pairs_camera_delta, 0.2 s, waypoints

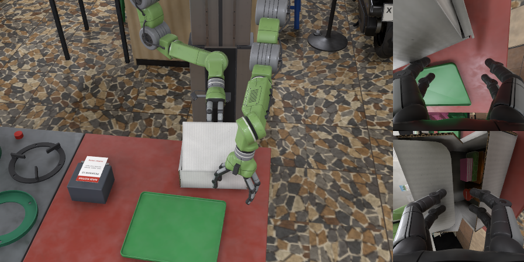R 64 -5 1551, -3 96 -27, 7 27 96, 43, tips 19 -30 146, 18 29 146, -18 29 146, -18 -35 146. L 121 187 1440, -14 78 61, 87 40 -30, 104, tips 18 58 147, 18 -61 146, -18 -58 147, -18 58 147. Base. Camera 1179, -4 -74 -68

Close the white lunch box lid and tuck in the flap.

R: position x=+1 y=-15 z=+8 rotation rx=+1.2 ry=+0.4 rz=+0.2 grip=-36 thumb thumb_x=+0 thumb_y=+21 thumb_z=-6 index index_x=+0 index_y=-29 index_z=-10 middle middle_x=+0 middle_y=-30 middle_z=-10 ring ring_x=+0 ring_y=+29 ring_z=-8 | L: position x=-1 y=+0 z=+2 rotation rx=+0.1 ry=+0.1 rz=+0.2 grip=+1 index index_x=+0 index_y=-1 index_z=+0 middle middle_x=+0 middle_y=+0 middle_z=+0 ring ring_x=+0 ring_y=+0 ring_z=+0 | base forward=+0 left=+0 turn_left=+0.0
